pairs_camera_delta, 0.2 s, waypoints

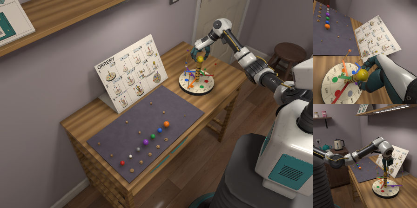R 253 -265 1451, 0 67 74, -99 8 -8, 39, tips 15 20 125, 24 73 126, 6 74 125, -10 40 66, -22 39 59. Base. Camera 1902, 0 -67 -75

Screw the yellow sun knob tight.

position x=-1 y=+0 z=+0 rotation rx=+0.1 ry=-6.2 rz=-6.7 grip=-17 thumb thumb_x=+0 thumb_y=+0 thumb_z=-1 index index_x=+0 index_y=-3 index_z=+0 middle middle_x=+0 middle_y=-4 middle_z=+0 ring ring_x=+0 ring_y=+0 ring_z=+0 little little_x=+0 little_y=+0 little_z=+0 | base forward=+0 left=+0 turn_left=+0.0
